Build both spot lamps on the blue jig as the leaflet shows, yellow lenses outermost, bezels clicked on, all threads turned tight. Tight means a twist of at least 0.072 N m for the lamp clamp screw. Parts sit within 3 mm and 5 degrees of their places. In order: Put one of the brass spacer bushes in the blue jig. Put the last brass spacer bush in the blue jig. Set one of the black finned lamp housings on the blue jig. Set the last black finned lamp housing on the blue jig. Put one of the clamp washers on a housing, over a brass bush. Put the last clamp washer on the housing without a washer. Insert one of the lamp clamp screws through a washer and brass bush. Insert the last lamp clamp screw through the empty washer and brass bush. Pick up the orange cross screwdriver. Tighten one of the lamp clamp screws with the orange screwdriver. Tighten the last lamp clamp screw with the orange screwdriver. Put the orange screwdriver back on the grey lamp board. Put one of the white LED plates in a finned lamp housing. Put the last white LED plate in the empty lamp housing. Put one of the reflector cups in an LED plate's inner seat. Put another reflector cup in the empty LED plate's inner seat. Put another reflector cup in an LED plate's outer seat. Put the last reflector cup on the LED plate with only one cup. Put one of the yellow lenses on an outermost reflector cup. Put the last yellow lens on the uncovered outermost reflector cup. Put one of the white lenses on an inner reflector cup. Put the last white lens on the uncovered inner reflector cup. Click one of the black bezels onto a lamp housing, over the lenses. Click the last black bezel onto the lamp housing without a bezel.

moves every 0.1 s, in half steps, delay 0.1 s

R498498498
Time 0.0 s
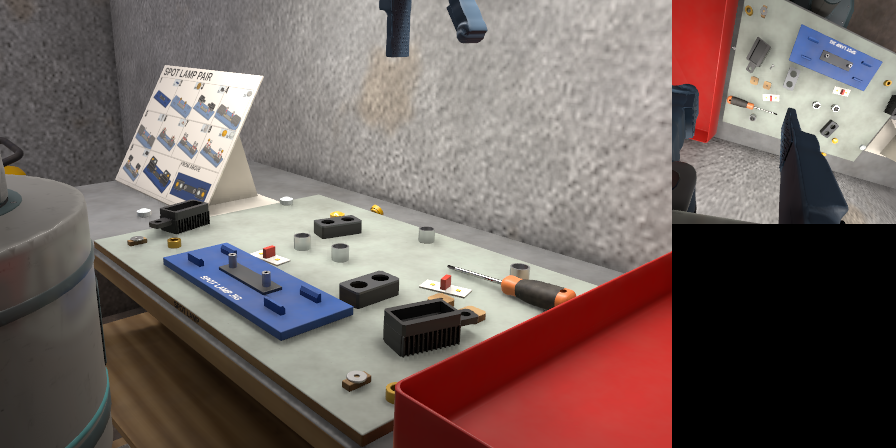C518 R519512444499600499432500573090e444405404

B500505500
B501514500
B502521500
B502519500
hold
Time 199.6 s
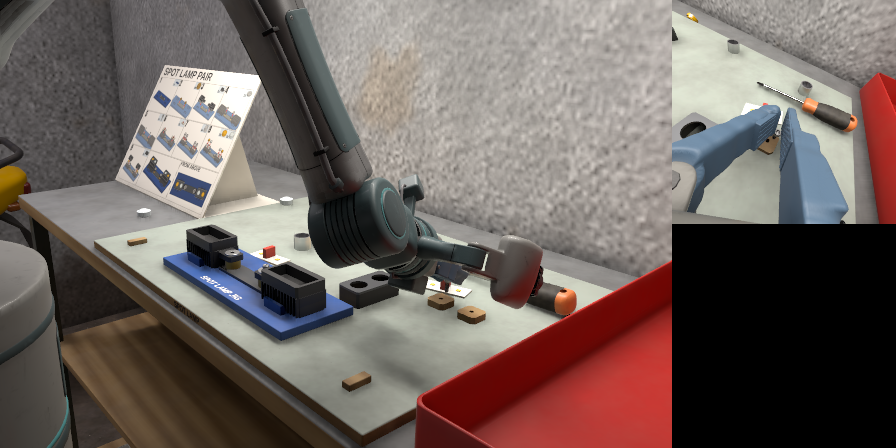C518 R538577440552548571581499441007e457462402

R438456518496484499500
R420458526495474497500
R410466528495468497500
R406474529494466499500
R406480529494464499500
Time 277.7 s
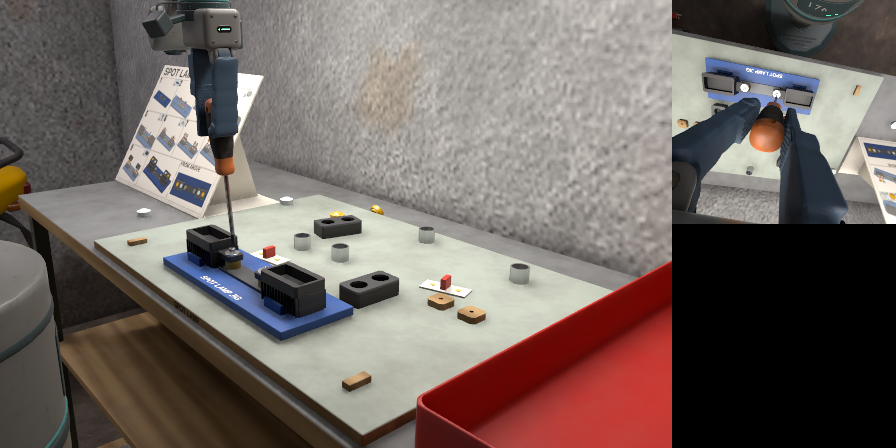C518 R459538458500600500429500570031e386426419

R505498478498388500500
R508498482498388500500
R513498483500388500500
R515498486500388498500
R518498490500388498500
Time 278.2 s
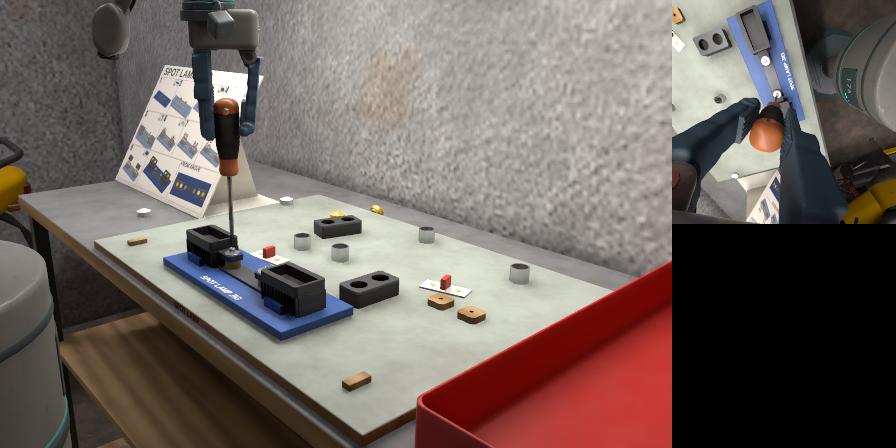C518 R461538454499600500402499482031e387426419

R518498496500388498500
R518498500500396498500
R510500500500434498500
R502504500
R498506498
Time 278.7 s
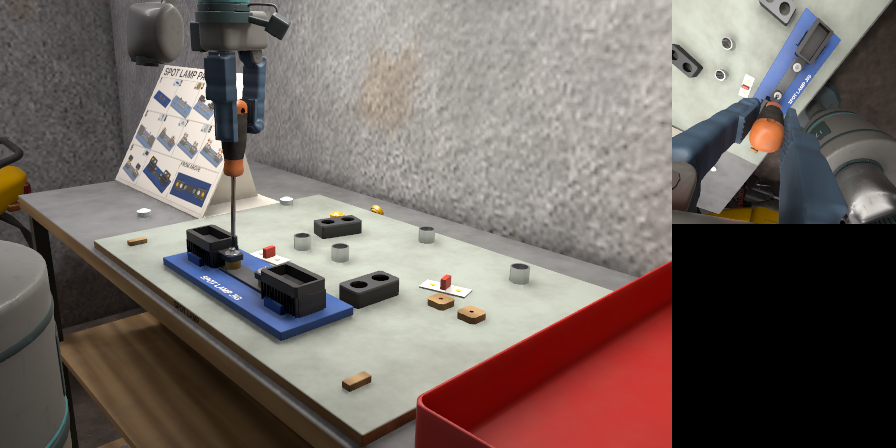C518 R466539453499600499447499415031e391426421

R496506499500508500500
R490504500500546500500
R482502500502590498500
R476502503502610498500
R479502507502614498500
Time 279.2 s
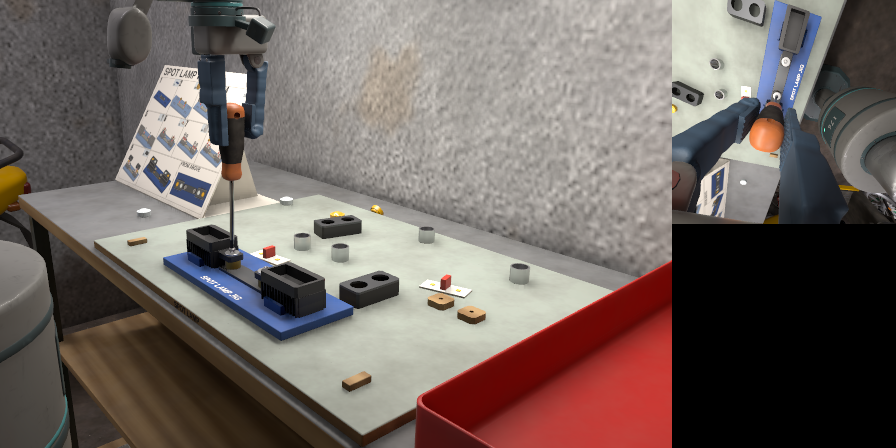C518 R463540453499600499415499447031e390426420

R482502512502614500500
R485502516504612499500
R487502517503612497500
R492502520503614497500
R497502521503614497500
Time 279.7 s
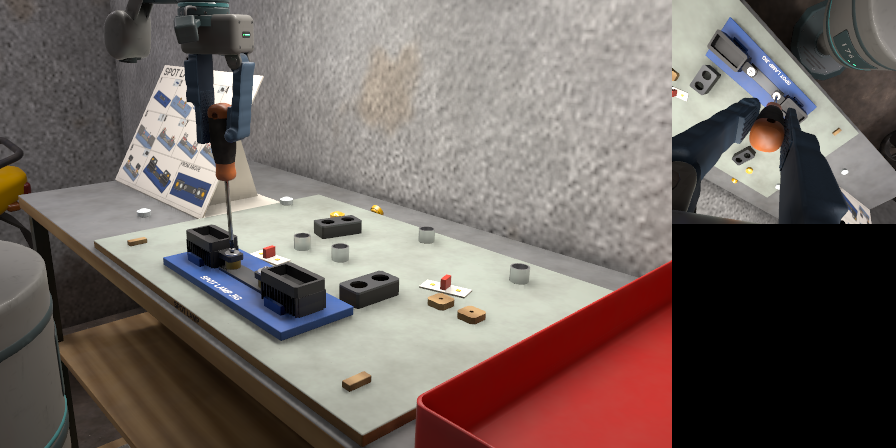C518 R459540457499600498413500549031e387426420

R500502520503614497500
R506502519503614497500
R510502518503614497500
R514502515501612496500
R515502513501612496500
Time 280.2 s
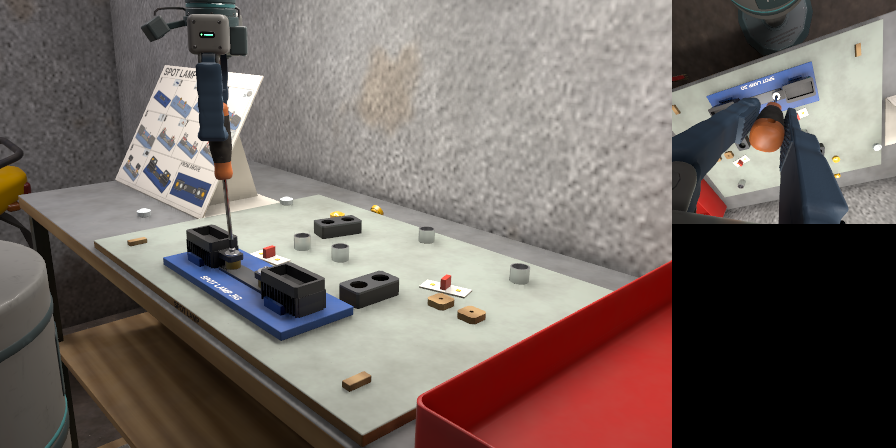C518 R460540462498600499501501600031e390426422

R518502506501614496500
R519502504501614496500
R520502500501614496500
R521502495500614498500
R518502490500614498500
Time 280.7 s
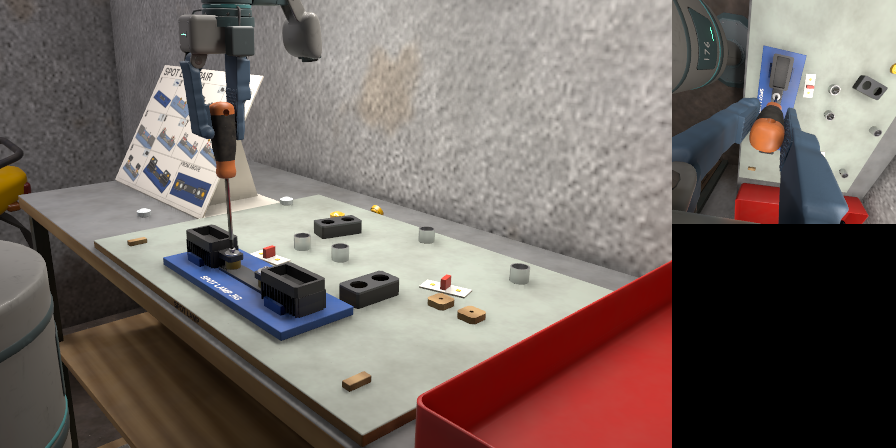C518 R465540464499600499588501547031e394427424

R515502486499614496500
R511502483499612496500
R508502482500606498500
R505502487500566500500
R501502496500524498500
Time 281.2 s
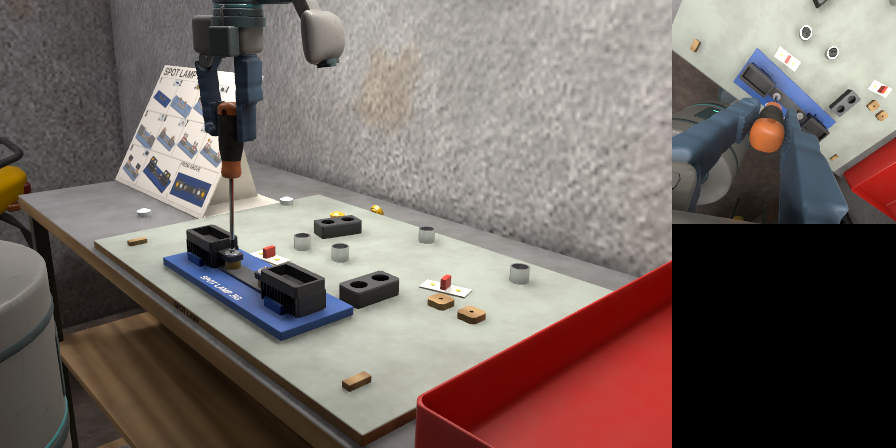C518 R469540460499600500587500451031e396427424

hold
hold
R498494498500498498500
R498488500500490498500
R494486508500454498500
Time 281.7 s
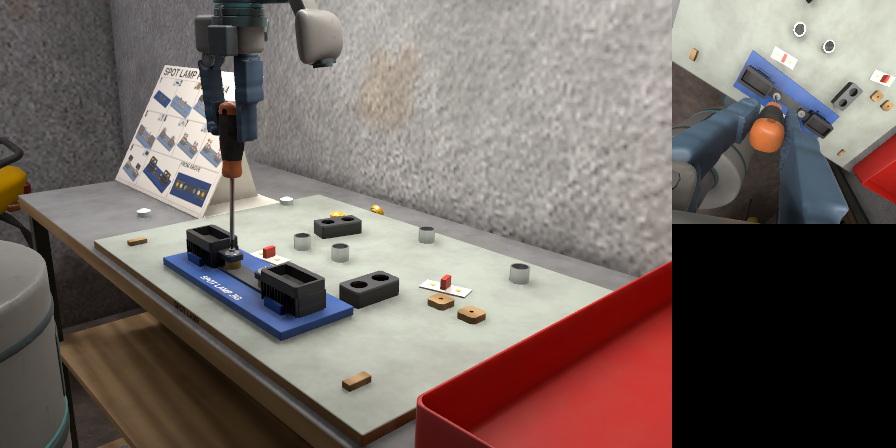C518 R470539460500600499586500449031e396427424

R489492515500414500500
R485496516500394502500
R482496512500390502500
R477496509502390500500
R476498503502388500500
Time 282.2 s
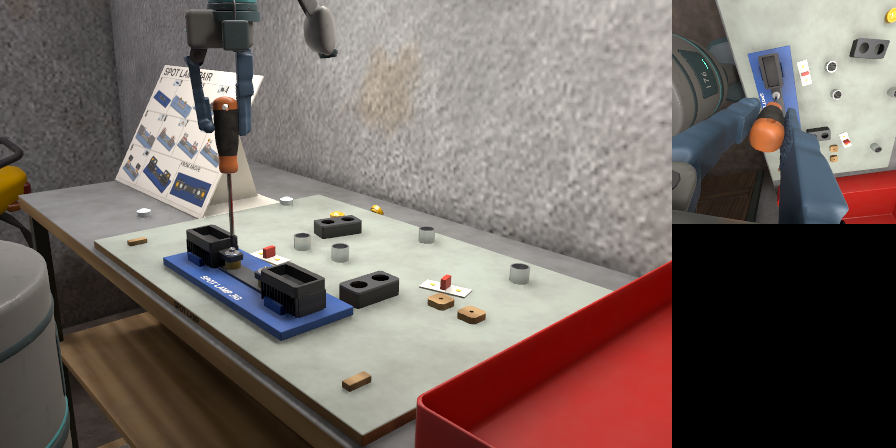C518 R466538464500600499595501532031e394427424

R477498499500388500500
R479498497500388502500
R477498491500388502500
R480496486500388500500
R484496483500388500500
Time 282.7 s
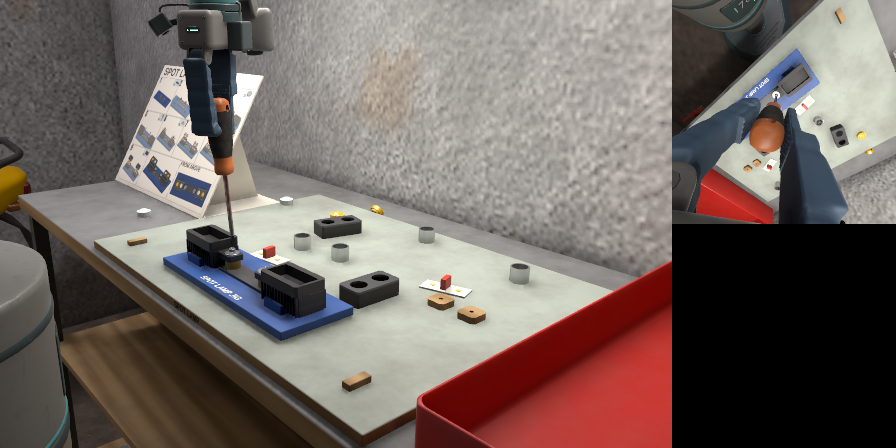C518 R460538462500600500507500600031e389426421

R487498480500388500500
R491498479500388500500
R495498479498388500500
R501498477498388500500
R505498478498388500500
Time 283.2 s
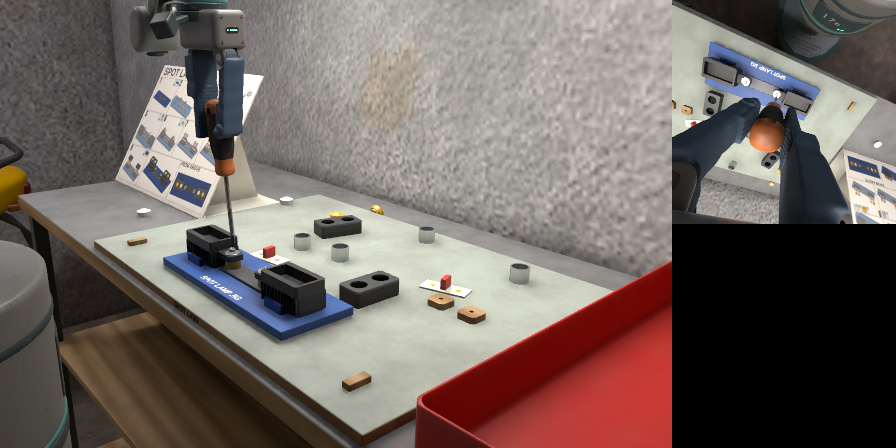C518 R459538458500600500422500563031e386426419

R510496479500388500500
R513496483500388498500
R516498488500388498500
R519498492498388498500
R520498496498388500500
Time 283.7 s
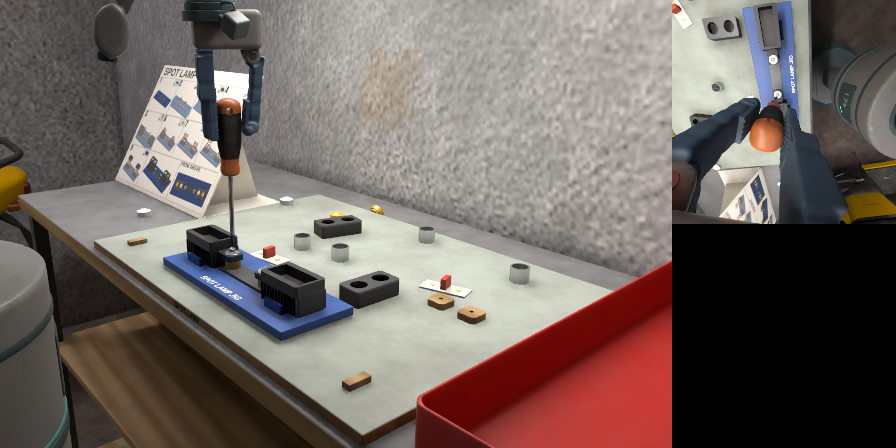C518 R462538453499600500407499462031e387426419

R518500500500396500500
R510502500502434498500
R502504500
R498504498500498498500
R496506499500508500500
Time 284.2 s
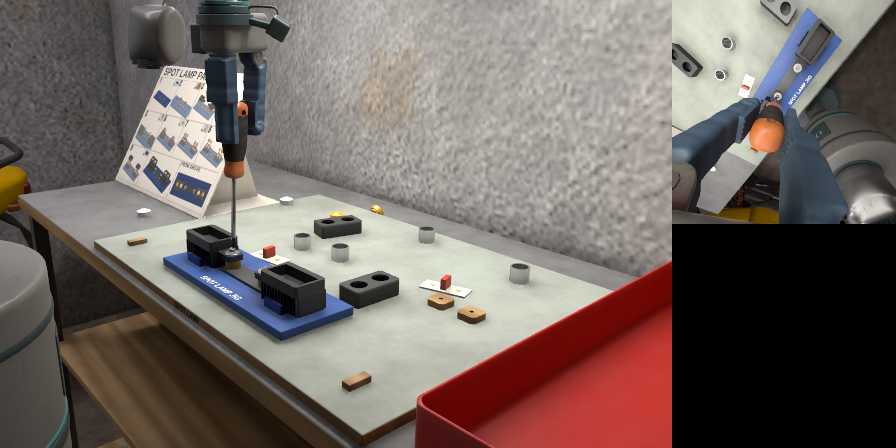C518 R466539453499600500446500416031e391426421

R487506499500546500500
R479506499500590500500
R476506501500610500500
R477506507500614502500
R480506511500614502500
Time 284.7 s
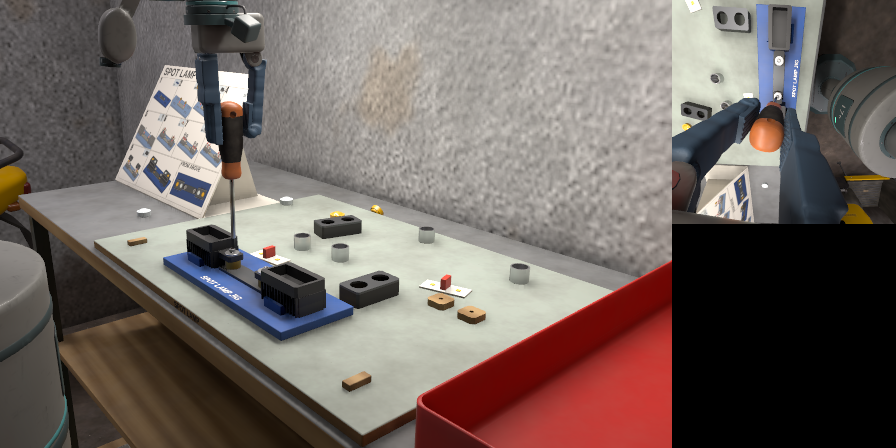C518 R462539454500600499403500477031e388426420

R481506515502614502500
R486506518502614500500
R490506521502612500500
R494506520502612502500
R499506521504614499500
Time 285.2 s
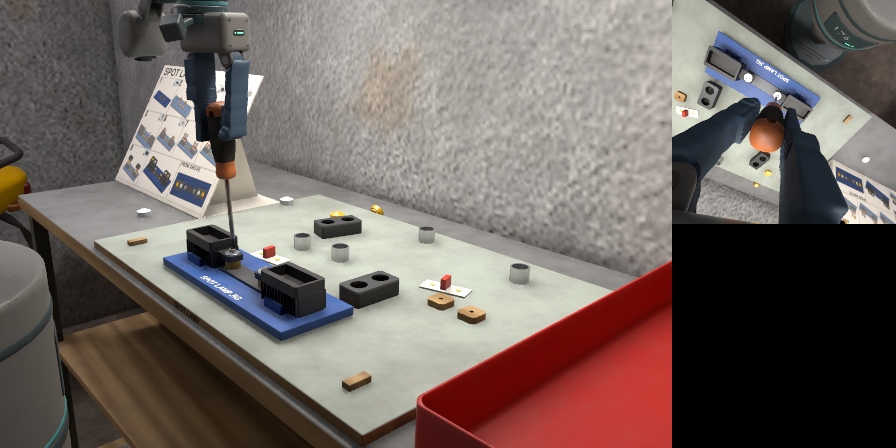C518 R459539458500600498425501566031e387426420

R502506520504614499500
R508506519504614499500
R514504515502614498500
R515504513501614496500
R518504508501614496500
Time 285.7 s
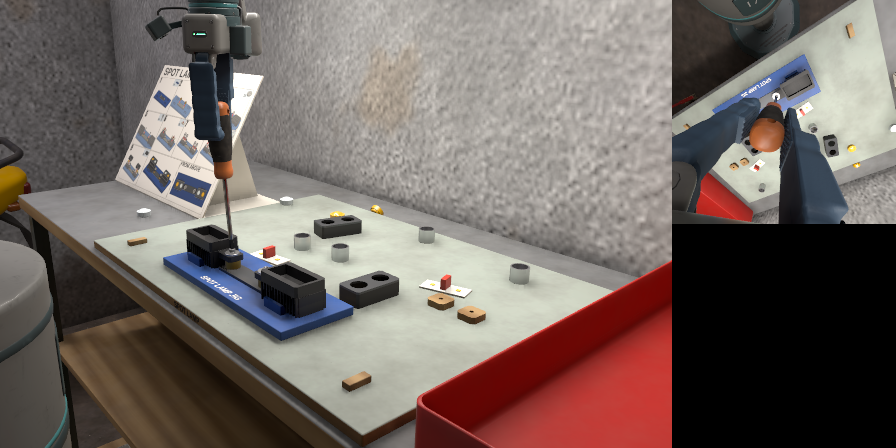C518 R461539463498600499522501597031e391426422

R519502504502614498500
R520502500500612498500
R520502496500612498500
R516502490500614498500
R515502486500614498500
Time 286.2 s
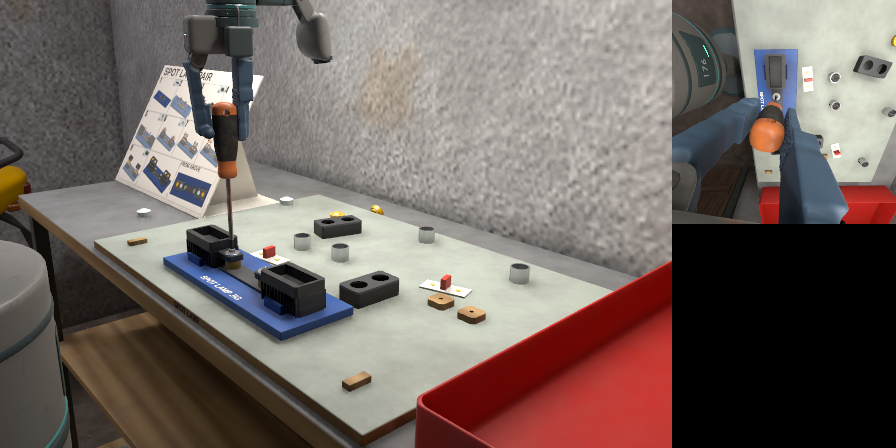C518 R467540464499600499596501527031e395427424

R513502483500614498500
R509502484500606498500
R504502489500566498500
R499502496500524498500
hold
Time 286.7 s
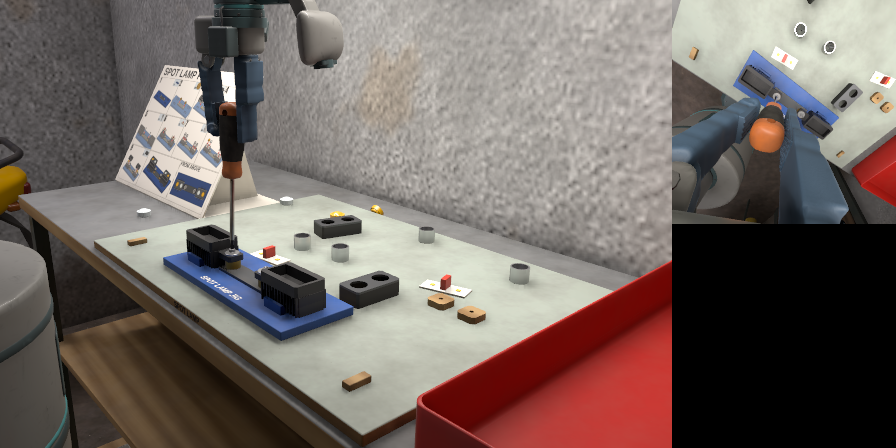C518 R470540460499600499585500448031e396427424

hold
R498494500500498500500
R498488502500488500500
R494488508500452500500
R489492513500416500500
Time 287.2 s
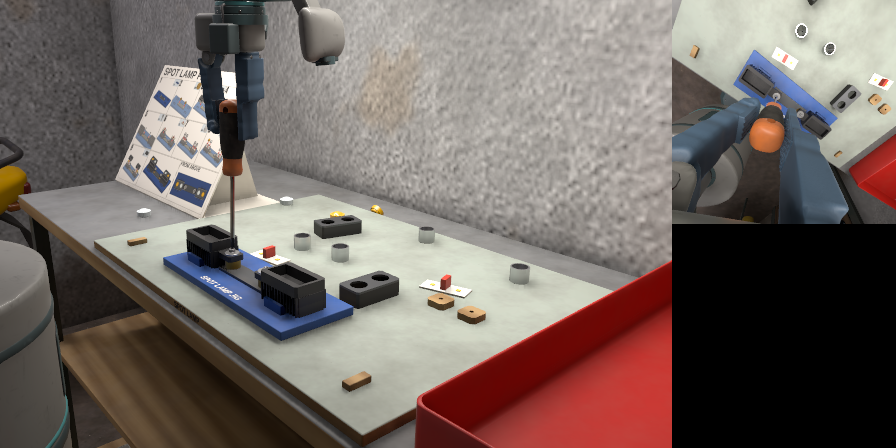C518 R470539461499600499589500455031e396427424

R485494514502396500500
R480496513502390500500
R477496509502388500500
R477498505500388500500
R478498501500388500500
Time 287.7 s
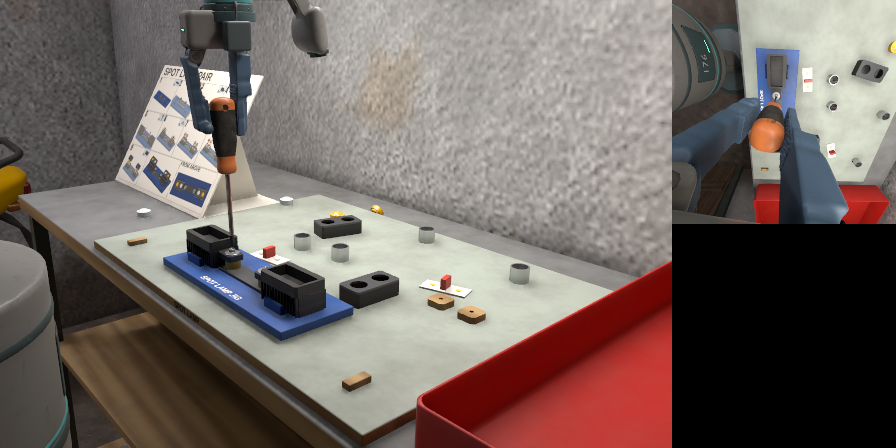C518 R465538464500600499586500552031e393427424

R476498495500388500500
R477498491500388502500
R480496486500388502500
R486498483500388500500
R487498480500388500500
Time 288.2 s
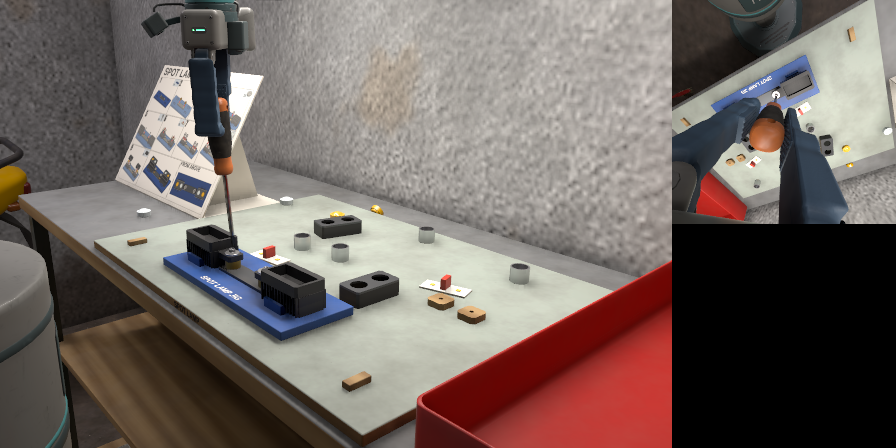C518 R460538462500600500485500599031e388426421

R491496479498388500500
R495498477498388500500
R501498477498388500500
R505498478500388500500
R510496481500388500500
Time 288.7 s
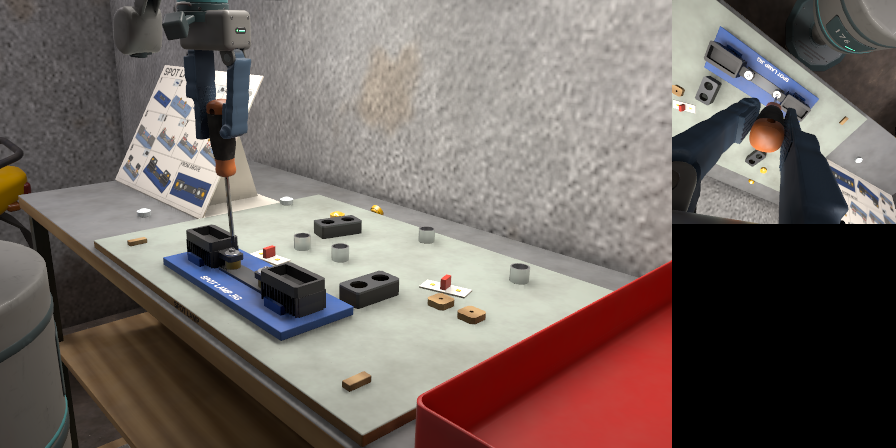C518 R459538456499600500406499535031e386426419

R513496483498388498500
R515498486498388498500
R519498492500388500500
R520500496500388500500
R518500500500396498500
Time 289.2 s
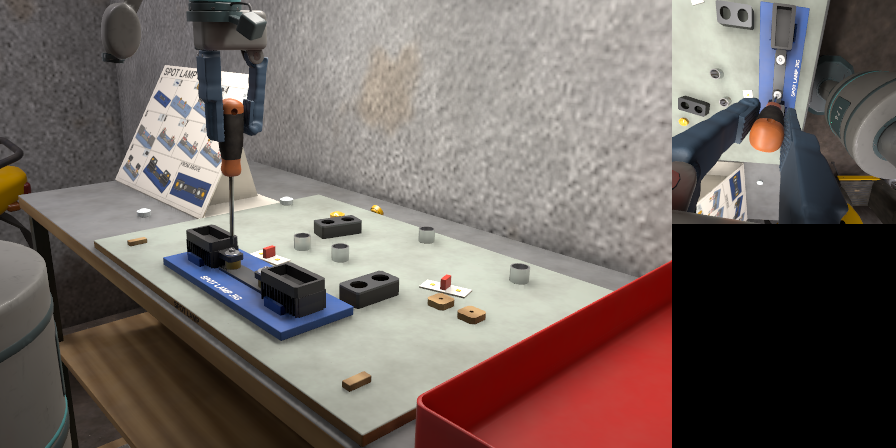C518 R464538453498600500418499443031e389426420

R510500500500436498500
R502502500500478498500
R498506498500496498500
R496506499500506500500
R490504500502548500500
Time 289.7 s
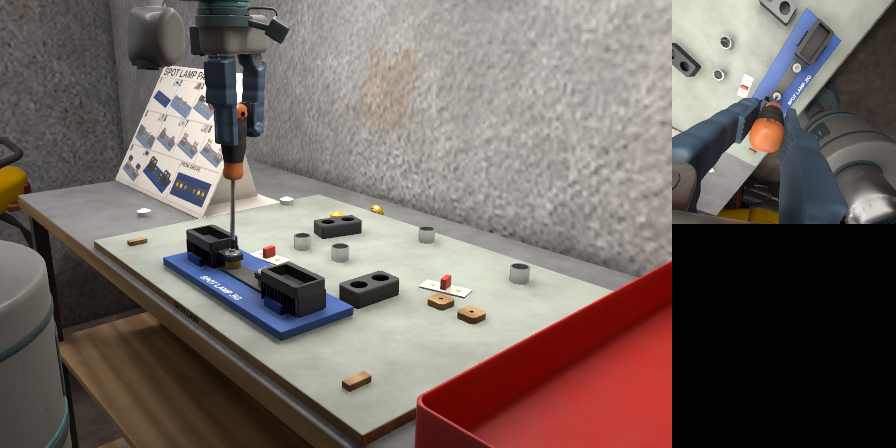C518 R466540453499600499446499416031e391426421

R482502500502590500500
R478502503502610498500
R479502507502614498500
R480502513502614500500
R483502514504612499500
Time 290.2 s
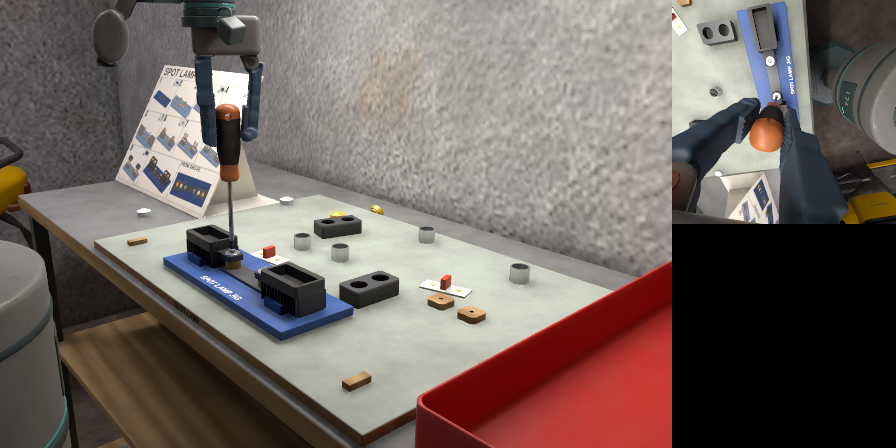C518 R460540454499600498400499498031e388426420

R487502517503612497500
R490502521503614497500
R497502521502614498500
R500502520503614497500
R506502519503614497500
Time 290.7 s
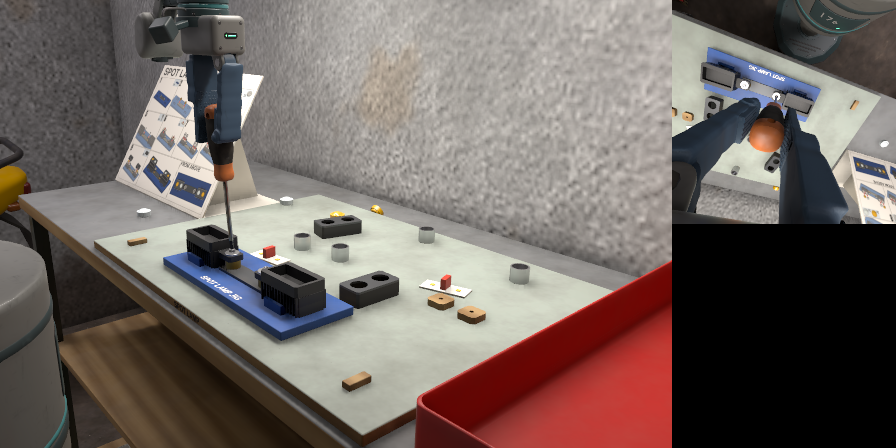C518 R458540460499600498450501587031e389426421

R510502518503614497500
R514502515501612496500
R515502513501612496500
R518502508501614496500
R519502504501614496500
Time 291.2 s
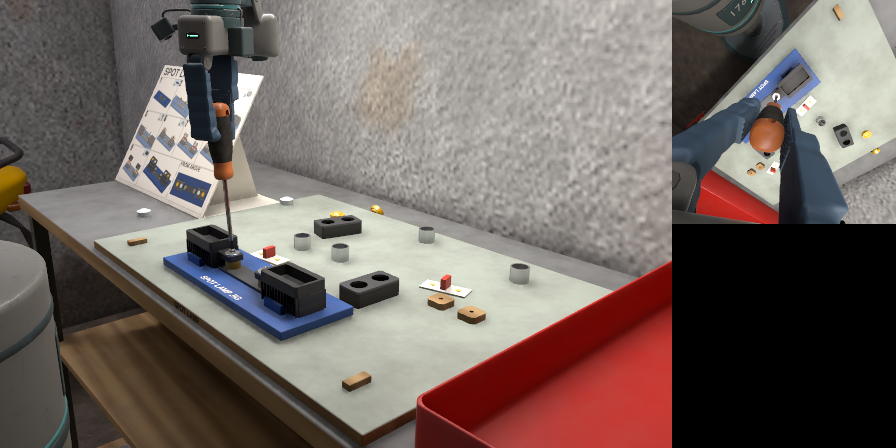C518 R462540464499600499542501591031e392426423

R520502500500614498500
R521502495500614498500
R518502490500612498500
R515500486499612496500
R513500483500614498500
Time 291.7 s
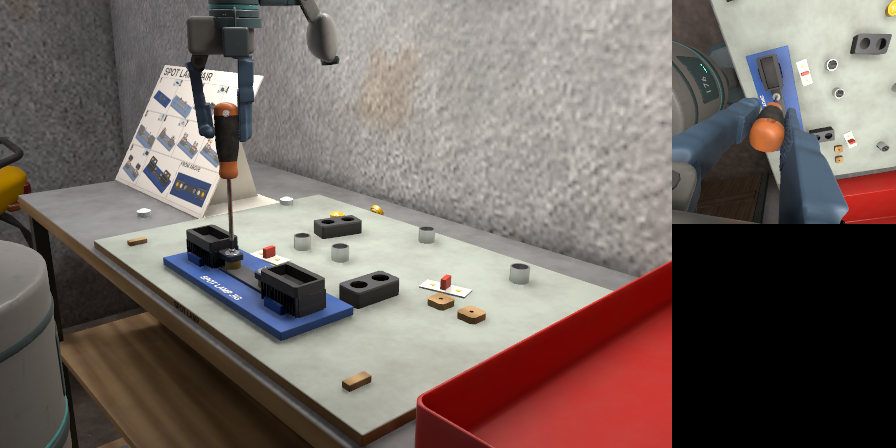C518 R468540463499600500600501507031e396427424

R511502483500606498500
R506502488498566498500
hold
R498500498500504498500
hold
